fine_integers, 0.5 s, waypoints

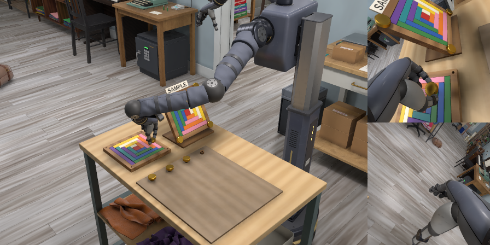R 438 54 391, 0 0 -100, 100 0 0, 96, tips 15 -12 123, 21 106 124, 4 106 125, -13 107 122, -28 104 102. L 269 653 77, 0 0 -100, -34 94 0, 16, tips 15 -24 124, 15 -67 125, 7 -44 68, -10 -41 61, -22 -40 55. Base. Camera -774 1639 992, 57 -65 -51, -76 -65 -2
43796,5415,39086,22211,22205,4,9600,1493,-1203,12306,2112,10564,12424,394,10632,12533,-1255,10667,12163,-2816,10435,10223,26900,65252,7697,5366,-30929,58,1639,1504,-2403,12429,1516,-6670,12522,685,-4413,6826,-1003,-4121,6059,-2177,-3975,5504,0,0,0

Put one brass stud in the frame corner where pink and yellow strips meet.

43806,5364,39076,22216,22219,-11,9600,1492,-1200,12307,2112,10562,12425,393,10631,12533,-1256,10666,12164,-2816,10434,10224,39283,59447,7193,5830,-30942,93,60,1523,-3113,12322,1589,-6062,12432,657,-4458,6381,-994,-4302,5679,-2132,-4131,5154,-1,6,-5
